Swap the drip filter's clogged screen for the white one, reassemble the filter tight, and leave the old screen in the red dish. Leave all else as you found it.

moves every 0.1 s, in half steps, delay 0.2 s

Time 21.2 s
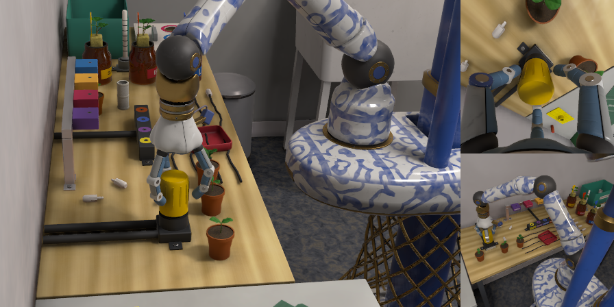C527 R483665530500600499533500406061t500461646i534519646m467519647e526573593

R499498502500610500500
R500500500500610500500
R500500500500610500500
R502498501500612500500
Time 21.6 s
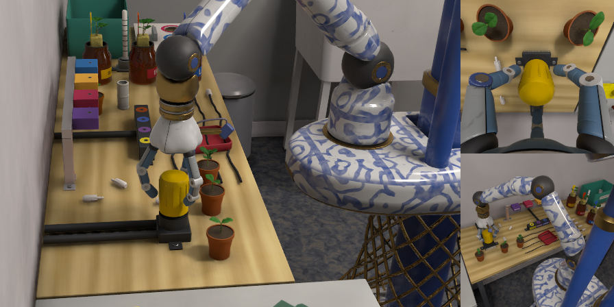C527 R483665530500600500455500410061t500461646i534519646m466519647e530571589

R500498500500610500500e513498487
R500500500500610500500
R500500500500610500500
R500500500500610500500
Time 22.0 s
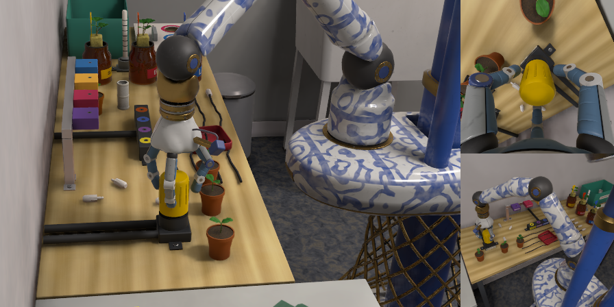C527 R483665529500600500405500470061t500461646i534519646m466519647e534570585

R500500500500610500500
R499498502500610500500
R500498500500610500500
R500498500500610500500
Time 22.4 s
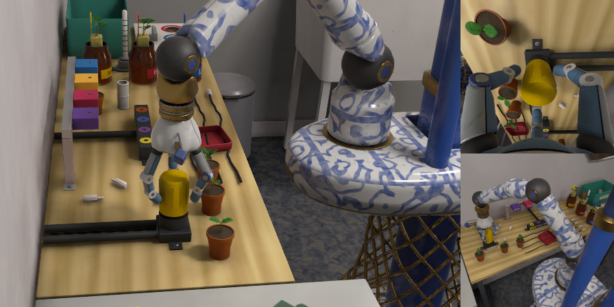C527 R483665530500600500412500547061t500461646i534519646m466519647e537570581

R500500500500610500500
R500500500499610502500
R500500500499610502500
R500498500500610500500
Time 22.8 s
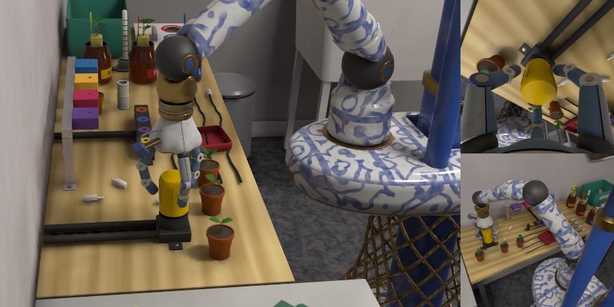C527 R483665530501600500472500596061t500461646i534519646m466519647e540570577

R500498500500612500500
R500500500500604500500
R502500501500566500500
R500500500500526500500
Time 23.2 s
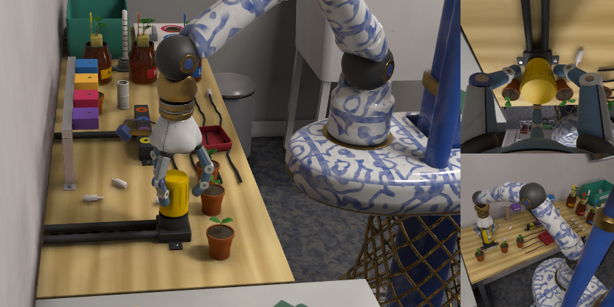C527 R483664529500600500549500587061t500461646i534519646m466519647e544570573

R500500500
hold
Rt500502500i498499500m502499500
R500500500500498500500t500508500i493496500m504498500
Rt500510500i496498500
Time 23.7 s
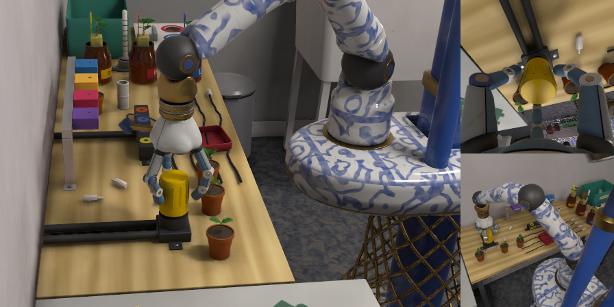C527 R483665529500600500565500576061t500461646i534519646m466519647e545571571

R500500500500496500500t500504500i496498500m504498500
R502498501500494500500t500499500i501501500m504498500
R502498501500486500500m504498500
R500500500500472500500t500507498i492495498m507496498
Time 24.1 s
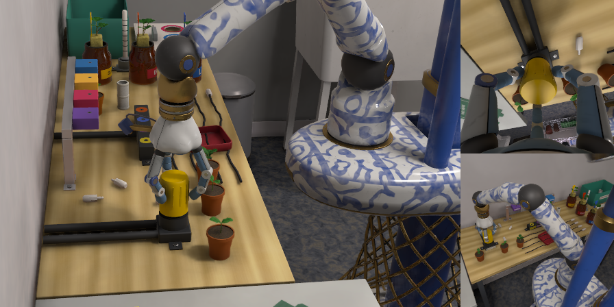C527 R483665529500600500564500577052t500467647i530518647m470517647e545571571

R500500500500438500500t500522492i475485489m522487489
R499500502500404500500t500532485i462477477m535480477
R500498500500386500500t500534482i459475472m539478472
R500498500500384500500t500533483i461474473m538479474
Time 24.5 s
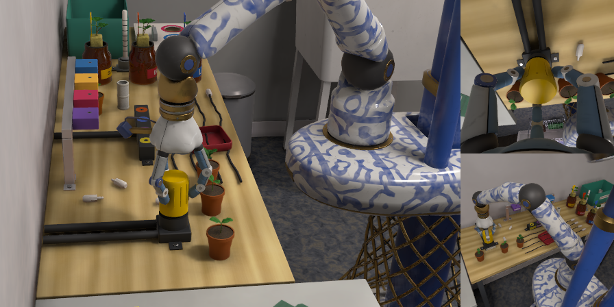C527 R483665529500600500545500589047t500469646i529518646m474515646e544570573

R500498500500384500500t500532484
R500496500500384500500m538480474
R498496499500384500500
R499496497500384500500
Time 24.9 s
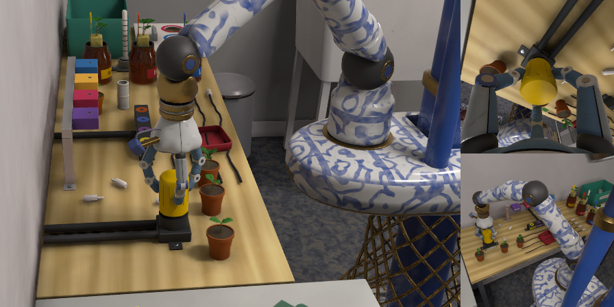C527 R483665530500600500465500594045t500470645i527519646m474514645e541570577

R499496497500384500500e478502524
R499496497500384500500i463473474m539480474
R499496497500384500500
R500496496500384500500
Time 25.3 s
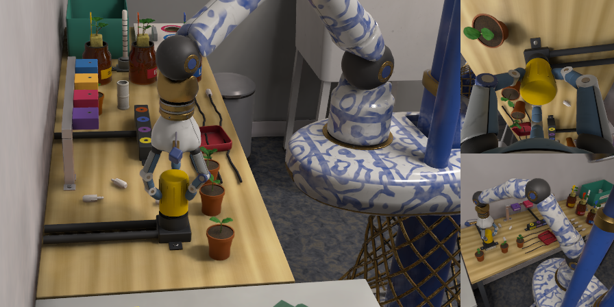C527 R483665530500600501407500536045t500470645i527519646m474514645e537570581

R502496497498384499500i464472474m539481474
R503496495498384499500
R503496495500382500500
R505496496500382500500
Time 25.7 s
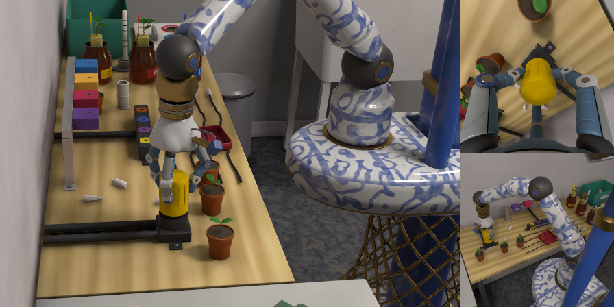C527 R483665530500600500410500456045t500470645i527519646m474514645e533570586

R505496496500382500500t500531485m539482475
R505496496500384500500
R507496497500384500500
R507496497500384500500
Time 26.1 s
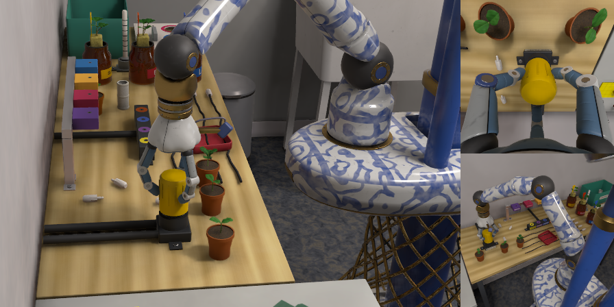C527 R482664530500600500474500403045t500470645i527518646m474514645e529572589

R508496498500384500500
R508496498500384500500
R507496500500382500500e474516524
R507496500500384500500i464473475m539483476
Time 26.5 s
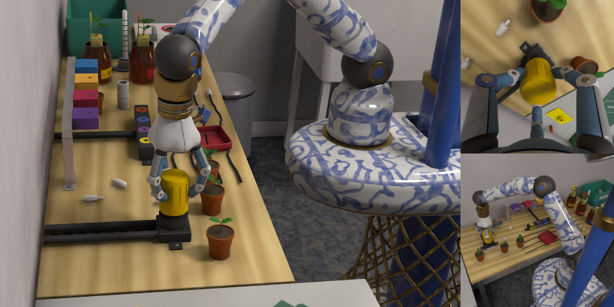C527 R482664530499600500554500416045t500470646i527518646m474514645e525574593

R506496501500384500500
R506496501500384500500i464474475m538484476
R505496503501384498500t500531485i464475476m536484477
R505496503501384498500
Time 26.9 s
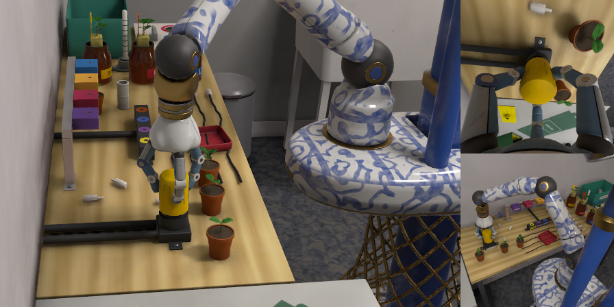C527 R483664529499600500599501484045t500469646i528517646m475514645e520577597

R503496502500382500500
R502496504498390499500
R501496503498422499500t500530486m534483479
R500496500500460500500i462476476
